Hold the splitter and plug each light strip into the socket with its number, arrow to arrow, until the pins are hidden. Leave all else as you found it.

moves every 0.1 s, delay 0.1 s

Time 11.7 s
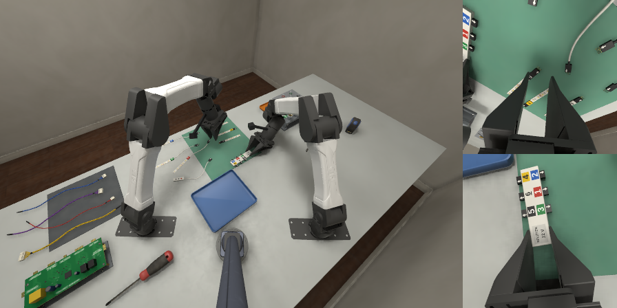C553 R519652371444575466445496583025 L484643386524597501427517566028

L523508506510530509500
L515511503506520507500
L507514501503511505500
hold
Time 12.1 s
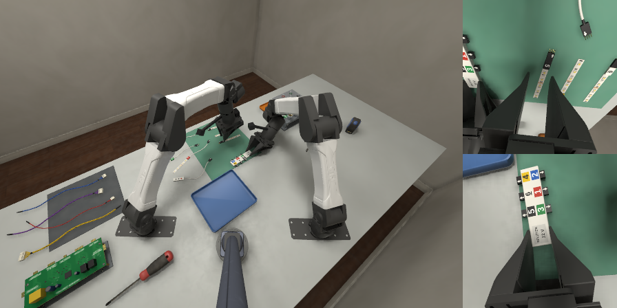C553 R519652371444575466445496583025 L492645388515599507454501589028

L501508500500502501500
hold
hold
L496512504498499499500
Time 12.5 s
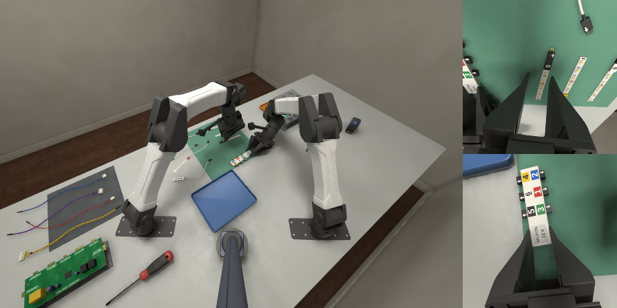C553 R519652371444575466445496583025 L493646388515599508456500590028

L494518507497498498496
L495522507497498498500
L496522505497499498500
L498520503
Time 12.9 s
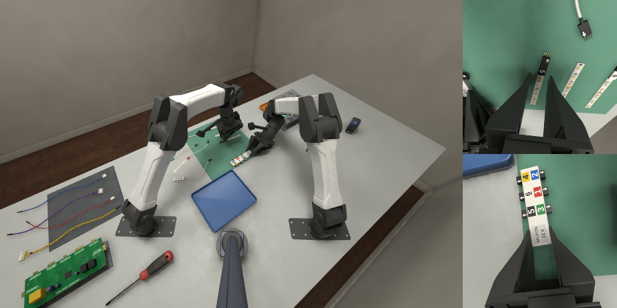C553 R519652371444575466445496583025 L491651391518598506454503589024

L498517502
L499515501
L499513500
L499512500499500500476
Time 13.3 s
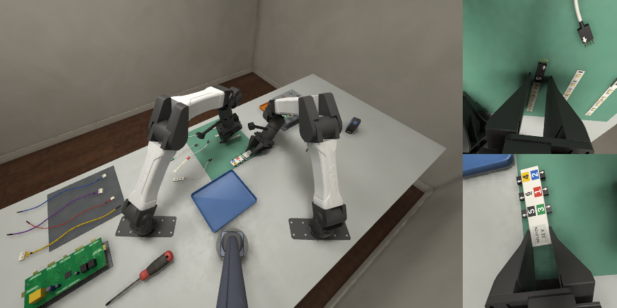C553 R519652371444575466445496583025 L491654391519598506453504588024

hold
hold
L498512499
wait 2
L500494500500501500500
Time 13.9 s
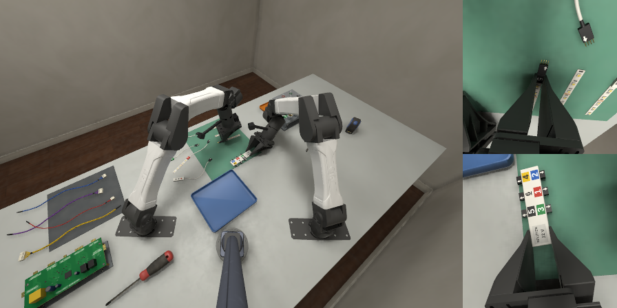C553 R519652371444575466445496583025 L491654391519598506453504588009

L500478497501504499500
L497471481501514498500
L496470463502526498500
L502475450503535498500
